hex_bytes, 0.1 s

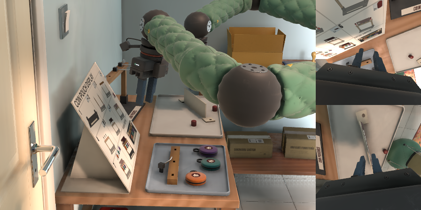R 132 520 1705, 0 100 0, 94 0 33, 20. L -33 464 1395, -15 99 1, 63 9 77, 30. Camera 611, 0 33 95, 100 -1 0

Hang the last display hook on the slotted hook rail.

800800800800800800D227B77D481A800800718BA0
